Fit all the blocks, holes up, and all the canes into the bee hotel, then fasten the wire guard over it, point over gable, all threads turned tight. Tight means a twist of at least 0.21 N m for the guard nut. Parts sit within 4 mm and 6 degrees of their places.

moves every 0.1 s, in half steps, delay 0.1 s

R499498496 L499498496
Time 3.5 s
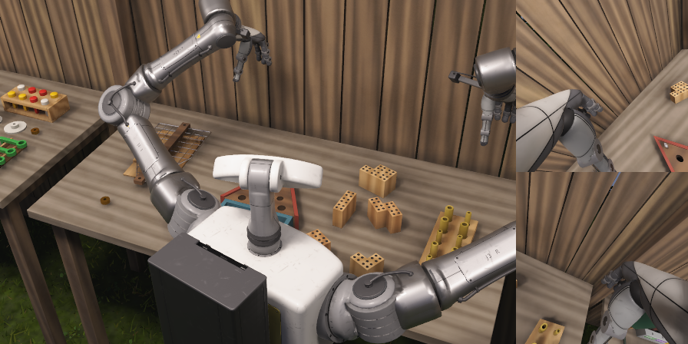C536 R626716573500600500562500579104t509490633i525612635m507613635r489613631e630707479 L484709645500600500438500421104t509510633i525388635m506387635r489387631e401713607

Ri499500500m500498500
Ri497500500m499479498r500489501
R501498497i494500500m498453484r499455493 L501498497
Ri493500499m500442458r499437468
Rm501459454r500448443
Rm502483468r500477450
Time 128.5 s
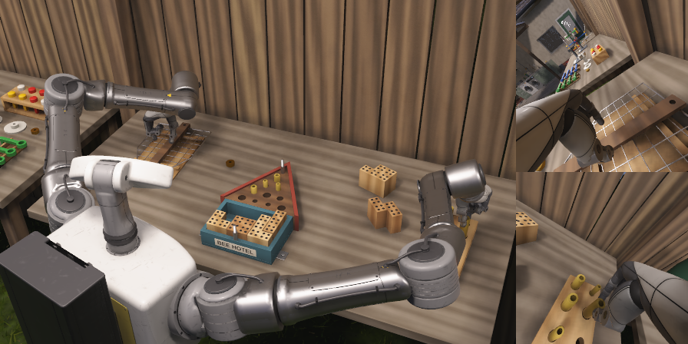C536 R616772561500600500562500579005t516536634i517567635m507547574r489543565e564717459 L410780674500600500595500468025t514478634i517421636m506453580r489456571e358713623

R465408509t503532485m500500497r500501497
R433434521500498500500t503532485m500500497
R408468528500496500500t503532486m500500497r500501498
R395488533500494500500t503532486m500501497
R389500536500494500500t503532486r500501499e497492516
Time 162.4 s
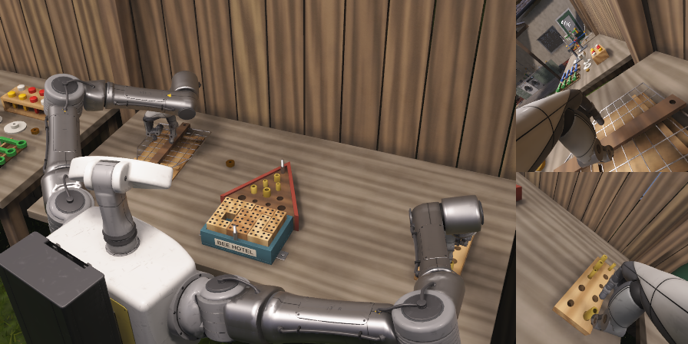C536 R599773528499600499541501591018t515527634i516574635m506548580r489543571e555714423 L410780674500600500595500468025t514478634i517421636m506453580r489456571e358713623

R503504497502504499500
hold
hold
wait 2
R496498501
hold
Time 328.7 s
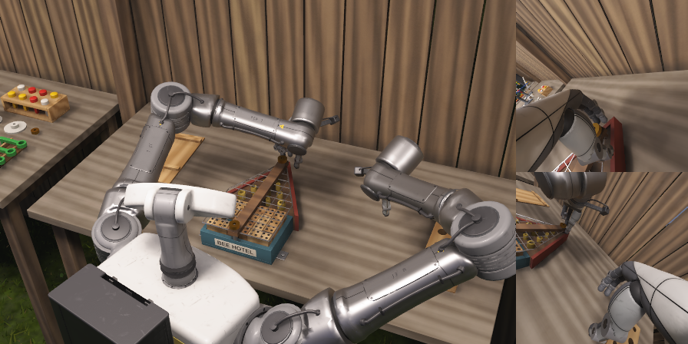C536 R563755557500600499511500599060t512513634i526589636m507589635r489543571e583688446 L511771627500600500547500412043t514477635i526421635m508413637r489457572e433709598

L503496475m499511498
L480496471m500501500
L463498469m500497500e474488504
L469500469m500494501
L490502468m500493502e504486494
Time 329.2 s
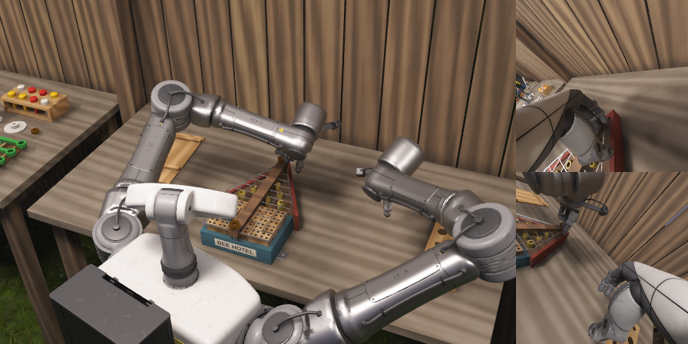C536 R563755556500600500511500599060t512513634i526589636m507589635r489543571e583688446 L509770620500600501546500411036t514477635i526422635m507426634r489457572e433707597

L486502473m500495501e501476491
L455498478m500499500e469474497
L438496504m500501500e449488507
L445498540e452502510
L477498564
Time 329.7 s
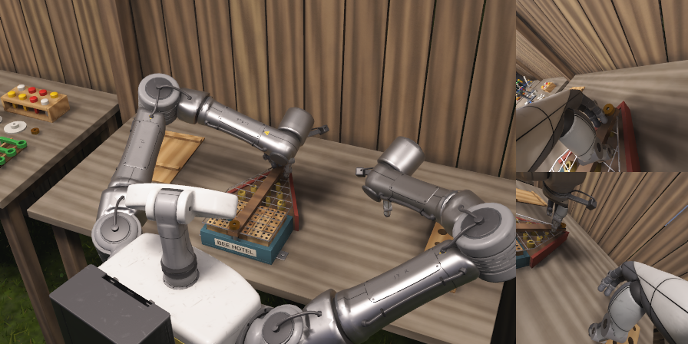C536 R563755556500600500511500599060t512513634i526589636m507589635r489543571e584688446 L500771617500600500547500411039t514477635i526422635m507421635r489457572e426702597

L516500571
L530500551
L519498521
hold
hold
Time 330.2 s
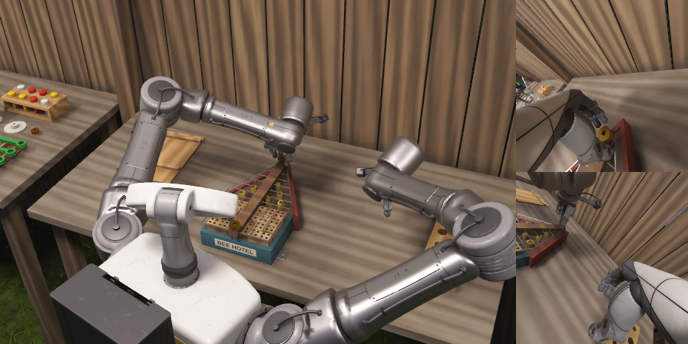C536 R563755556500600500511500599060t512513634i526589636m507589635r489543571e584688446 L503771629500600499547500412039t514477635i526422635m507421636r489457572e426705598

L497498499500496500500
L500500500500470500500
L500500500500448500500e555498488
L501498497500460500500
hold
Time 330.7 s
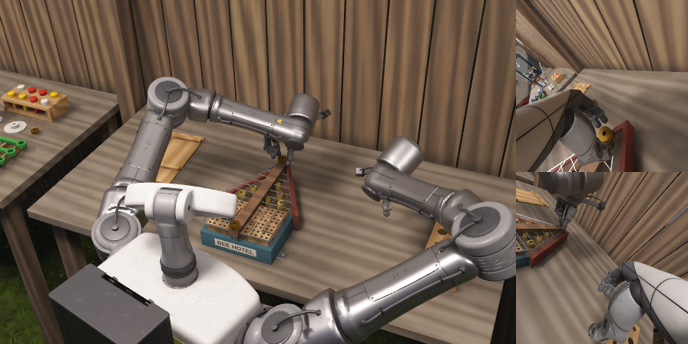C536 R563755557500600500511500599060t512513634i526589636m507589635r489543571e584688446 L503771630500600499566499425039t514477635i526422635m507421636r489457572e431704597

hold
Lt501497500i500502500m500502500
L497500499500498500500t501494500i500505500m500506500
Lt501494500i500505500
L499498498t501495500i500505500m500506500
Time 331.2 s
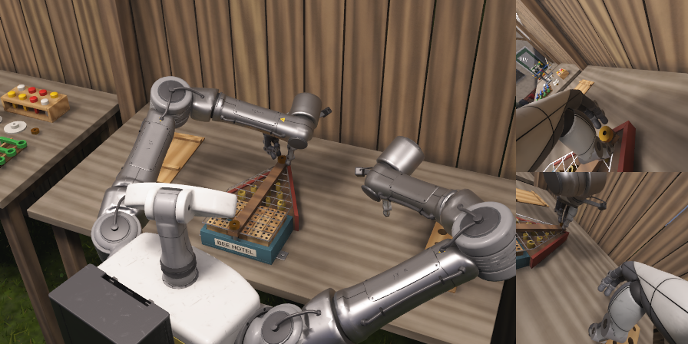C536 R563755556500600500511500599060t512513634i526589636m507589635r489543571e584688446 L503771629500600499568499427031t515473635i526425635m507425636r489457572e433704596

Lt501495500i500505500m500506500
Lt501495500i500505500m500506500
Lt501495500i500505500m500503500
Lt501493498i499504499m500504498r500500499
Lt502479492i498510496m499511495r500500497
Lt504466485i497517494m499517492
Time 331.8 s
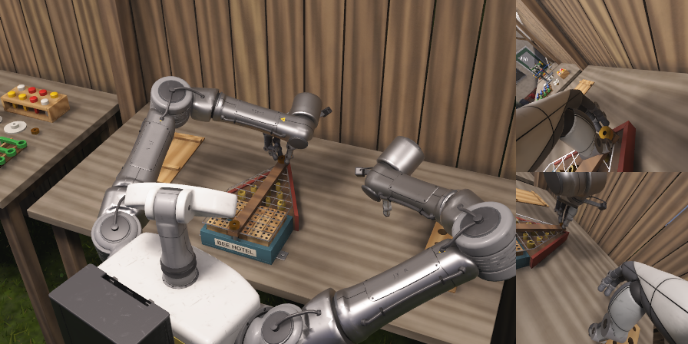C536 R563755556500600500511500599060t512513634i526589636m507589635r489543571e584688446 L503771629500600499568499427021t516468635i526430636m507431636r489457572e433704596

L499498498t504463483i497519493m499518491r500500497
Lt504463483i497520493m499518491r500500497
Lt504464483r500500497
Lt503467486i497518494m500517493r500500497
L497498499t502475491i497513496m501513495r500500497
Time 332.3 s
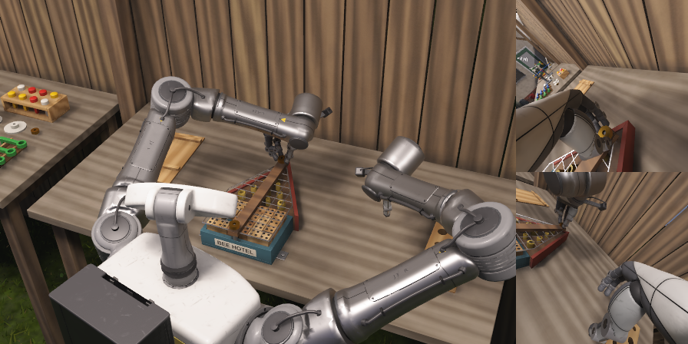C536 R563755556500600500511500599060t512513634i526589636m507589635r489543571e584688446 L503771629500600499568500427016t516465634i526432635m505432635r489456566e433704596

Lt502475490r500499497
L497498499500506500500t502474490r500499497
L497498499500530500500t502474490
L497498499500554500500t502474490i498514495r500499498e458496507
L497498499502568499500t502474490
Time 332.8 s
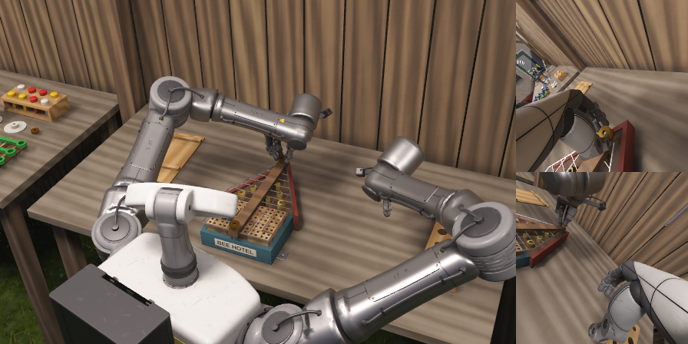C536 R563755556500600500511500599060t512513634i526589636m507589635r489543571e584688446 L503771629500600500562500421017t516465634i526431635m506432635r489455562e431704596

L498498501502572499500t502471488i497516494m500515493r500499499
L500498500499572498500t503467486i497517494m499517492r499499499
L500498500499572498500t503464483i496518493m499518491e434506508
L500498500499572498500t503464483
L500498500499570498500t503464483
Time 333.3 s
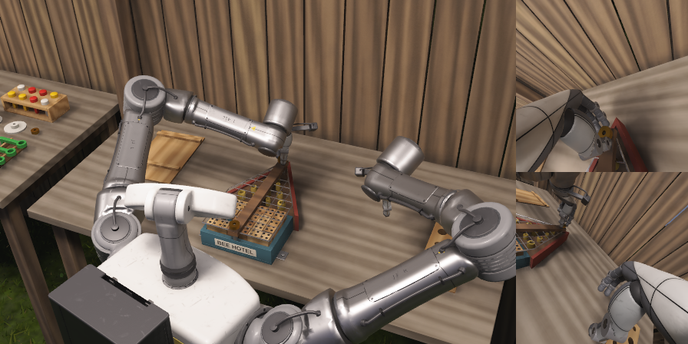C536 R563755556500600500511500599060t512513634i526589636m507589635r489543571e583688446 L503771629500600500504500400017t516465634i526432635m506433635r489454560e415704599

L500498500499570498500t503464483
L500498500499572498500t503464483e447510501
L500498500499572498500t503464483i498519493
L502498499499572498500t503464483
L502498499499572498500t502464483
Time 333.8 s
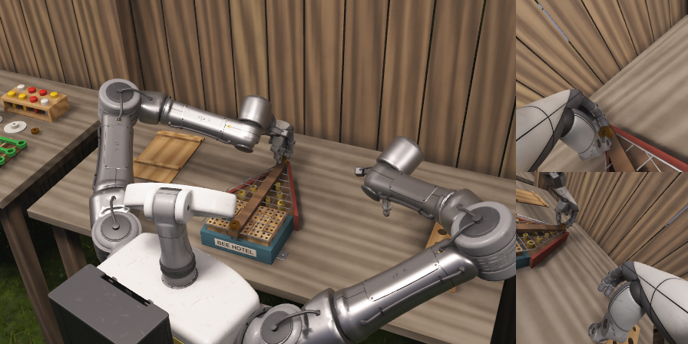C536 R563755556500600500511500599060t512513634i526589636m507589635r489543571e584688446 L502771629499600500443500418017t516465634i526432635m505433635r488454560e399706599

L502496499499572498500t502464483i496518493
L502496499499572498500t502464483
L504498499500572500500t502464483
L502498499500572500500t502464483
L504498499499572498500t502464483
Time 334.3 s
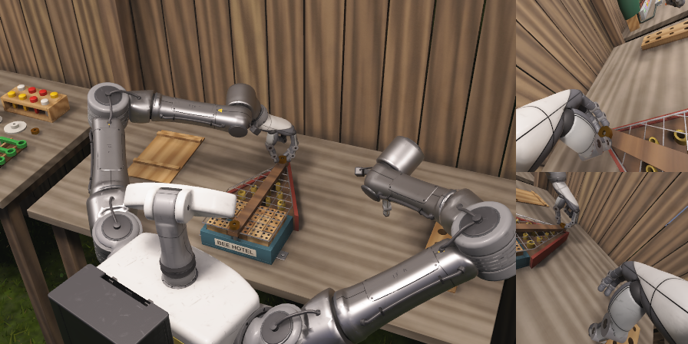C536 R563755556500600500511500599060t512513634i526589636m507589635r489543571e584688446 L502771629499600500405499468016t516465634i526433635m505433635r488454560e394708599

L503496497499572498500t502464483e535530514
L503496497497572499500t502464483
L504496494498574501500t502464483
L504496494500576500500t501464483m501516492
L503496490498576501500t501464483i497521492e576532510
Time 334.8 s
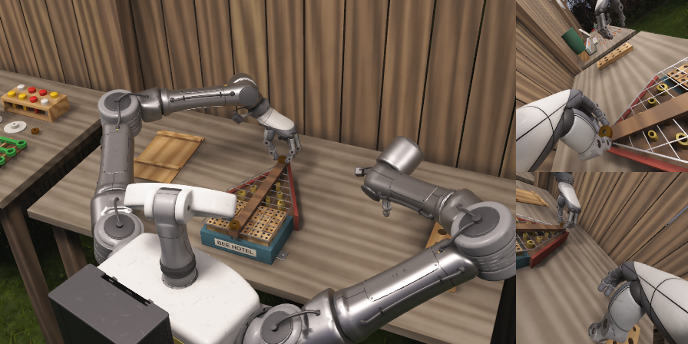C536 R563755557500600500511500599060t512513634i526589636m507589635r489543571e583688446 L502771630500600501405500530017t516465634i526431635m505434635r488454560e401716602

L499494487498574501500t501465484m501512494e584528507
L499494485498574501500t501465484i497523492m501510495e592522501
L498496484499576503500t501465484m500508496
L494496483499574503500t504465483i497521492m499510494
L490496485499574503500t504465484i497520493m499507496
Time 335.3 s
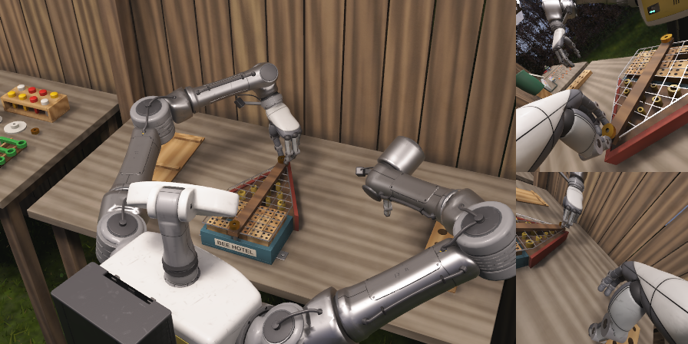C536 R563755557500600499511501599060t512513634i526589636m507589635r489543571e584688446 L504771631501600501448500585011t516464633i526430636m506444631r488454560e425723603

L489496487499574503500t504464484m500504498
L491496488500570504500t503473489i498516495m500502499
L489496489500544504500t501490497i499506498m500499500
L489496489499518503500t500501500i500501500m500497501
L488496492i500499500m500496502
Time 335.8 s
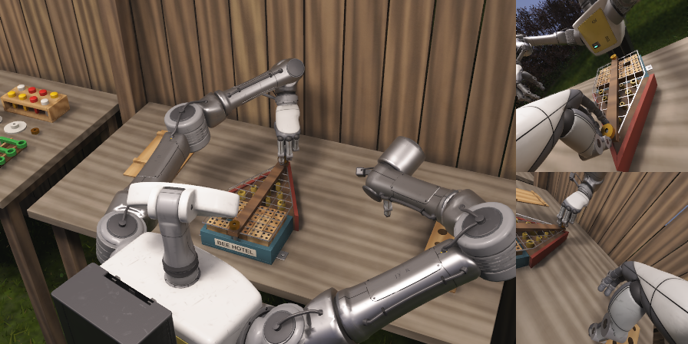C536 R563755556500600500511500599060t512513634i526589636m507589635r489543571e583688446 L504771630501600500495500600010t516465634i526429636m505449628r488454560e441725599

L489496493501502502500t500499499m500495502
Lt500498499i500499500m500495502
Lt500500499i500497500m500492502
Lt499505500i500494500m500482505r500501503
Lt498509500i500492500m501476506r501502506
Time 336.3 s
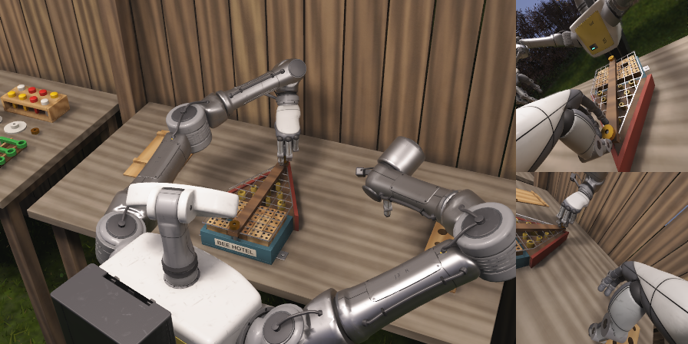C536 R563755556500600500511500599060t512513634i526589636m507589635r489543571e583688446 L504771630501600501498499600015t515468634i526427636m505447628r488454560e442725599

Lt498509500i500493499m501470506r501503507
Lt499505500i500497499m502480503r501502507
L497500497i499500500m501495502r500500505
Li500502501m501504501
Li500502500r500500502
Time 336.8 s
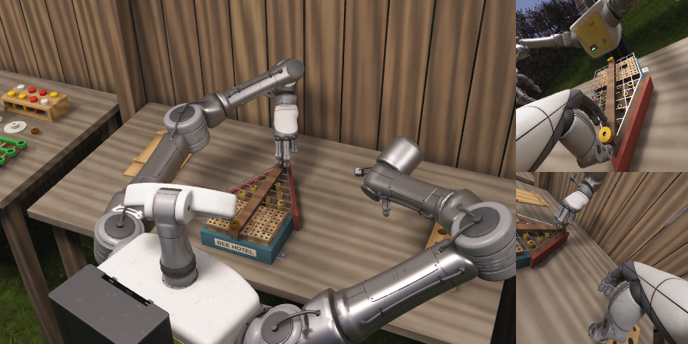C536 R563755556500600500511500599060t512513634i526589636m507589635r489543571e583688446 L503771630500600500498500600043t514478634i525419635m507417635r489457570e441725599

Lr500500501
hold
L497494497t500502500i500497500m500498500
L495474498t499506500i500494500m500494500e514484492
L492452497500498500500t499509500i500491500m500491500e511468489
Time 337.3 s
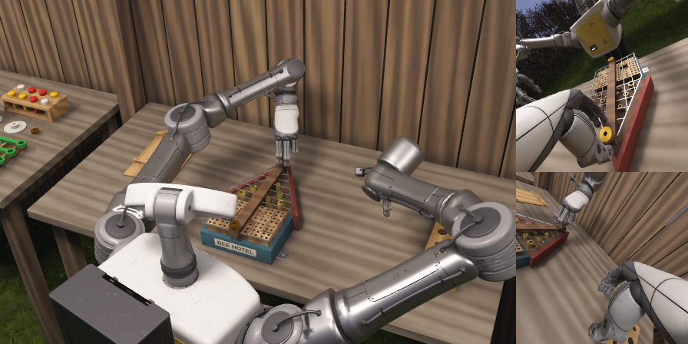C536 R563755556500600500511500599060t512513634i526589636m507589635r489543571e583688446 L503770629500600500498500600043t514479634i526420635m507419636r489456571e441725599

L488442496500484500500i500493500e494460496
L482448498500470500500
L475454501500462500500i500498500
L471460502499462498500
L467464502499460498500
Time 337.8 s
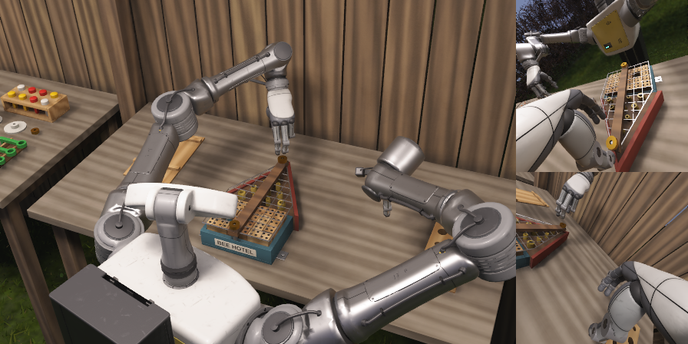C536 R563755556500600500511500599060t512513634i526589636m507589635r489543571e584688446 L499758630499600500476500597059t512487634i526411635m507411636r489456571e434716599

L464470501500460500500
L460474500500460500500
L458478501499462498500e425484501
L454482503499462498500
L454486503499462498500
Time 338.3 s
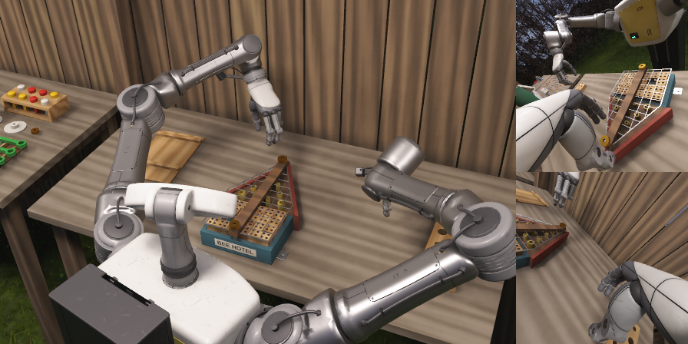C536 R563755556500600500511500599060t512513634i526589636m507589635r489543571e584688446 L488751631500600500441500581060t512487634i526411635m507411636r489456571e409710601

L452490503500460500500
L455492504500460500500
L454492503500462500500
L454494503499462498500
L452498503499462498500e435490482
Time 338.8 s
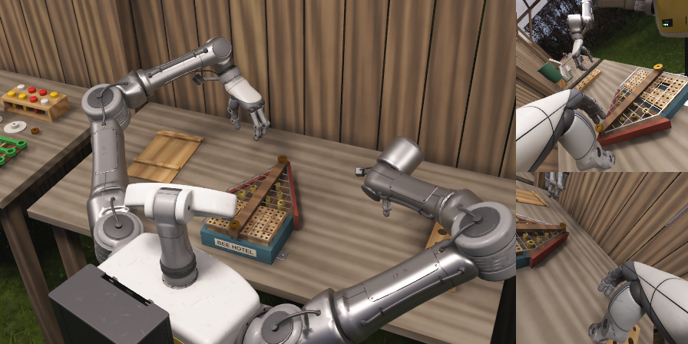C536 R563755556500600500511500599060t512513634i526589636m507589635r489543571e584688446 L477749632500600500419499558060t512487634i526411635m507411636r489456571e392709599

L452502503500460500500
L456506502500460500500
L460514502500464500500
L470522501500474500500
L483526500500486500500
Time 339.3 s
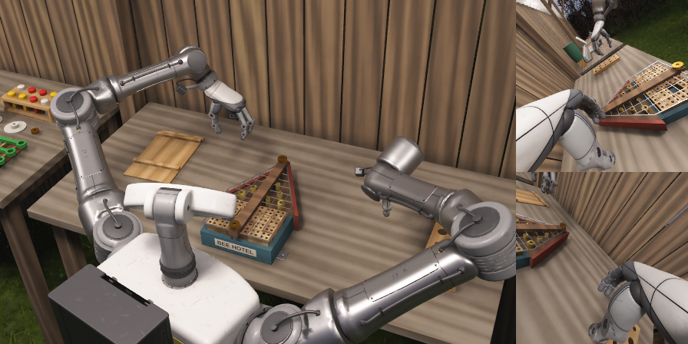C536 R563755556500600500511500599060t512513634i526589636m507589635r489543571e584688446 L466751634500600500404500527060t512487634i526411635m507411636r489456571e374707592

L493518498500494500500
hold
hold
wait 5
L500496496
hold
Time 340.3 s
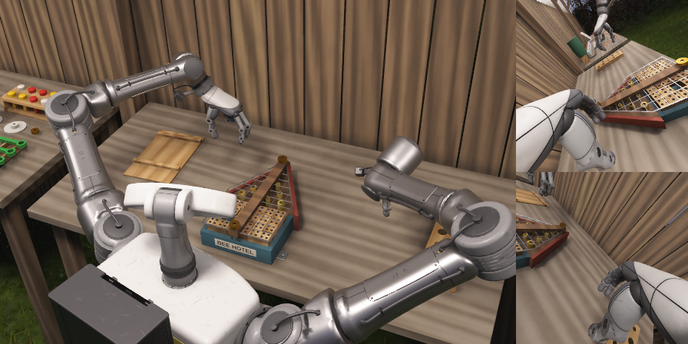C536 R563755557500600500511500599060t512513634i526589636m507589635r489543571e584688446 L465755634500600500403500523060t512487634i526411635m507411636r489456571e371708591

hold
hold
hold
hold
hold
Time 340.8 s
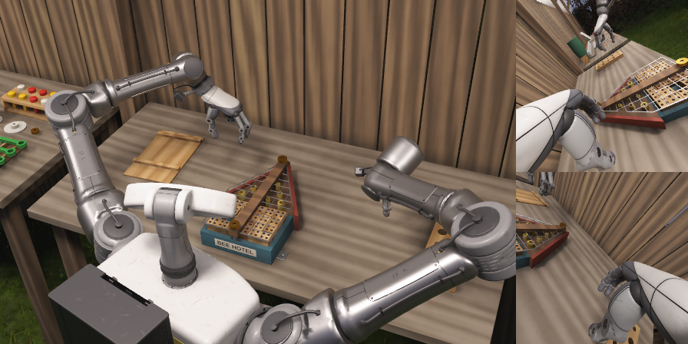C536 R563755556500600500511500599060t512513634i526589636m507589635r489543571e584688446 L465755634500600500403500523060t512487634i526411635m507411636r489456571e371708591

hold
hold
hold
hold
hold
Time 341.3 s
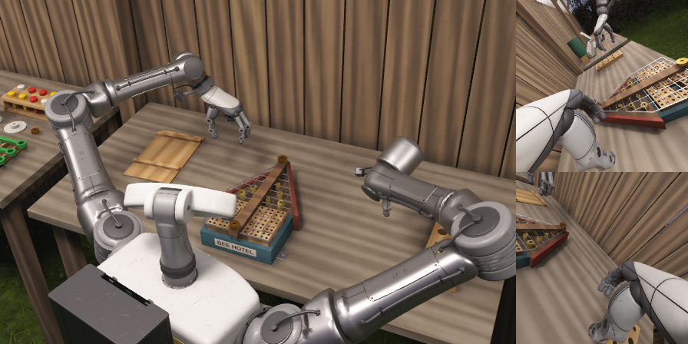C536 R563755556500600500511500599060t512513634i526589636m507589635r489543571e584688446 L465755634500600500403500523060t512487634i526411635m507411636r489456571e371708591

done
